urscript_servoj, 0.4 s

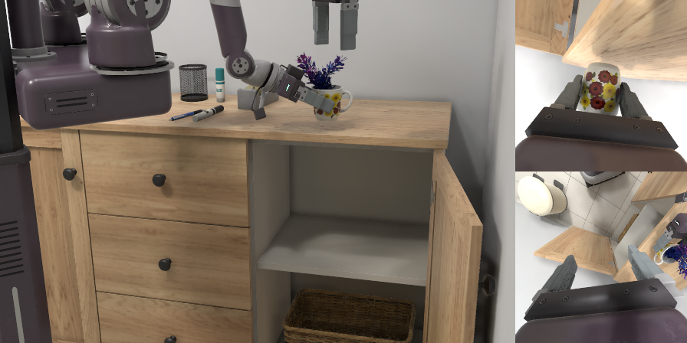R joints -9 22 18 85 0 55 15, 487 -122 1038, 0 0 -100, 10 99 0, 94. L joints -4 45 42 80 -18 -51 4, 611 97 865, 84 -30 -46, 34 94 0, 66. Torso joints 719. Camera -266 -1209 1191, 45 84 -30, 88 -48 -2
servoj([-0.1583, 0.3866, 0.3097, 1.4859, -0.0048, 0.9571, 0.2616]) # right
rq_move(0) # right
servoj([-0.0699, 0.7894, 0.7394, 1.4011, -0.3122, -0.8922, 0.0691]) # left
rq_move(77) # left
set_torso([0.719])

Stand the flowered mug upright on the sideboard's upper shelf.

servoj([-0.2232, 0.7396, 0.7907, 1.4557, -0.0122, -0.9390, 0.0005]) # left
rq_move(92) # left
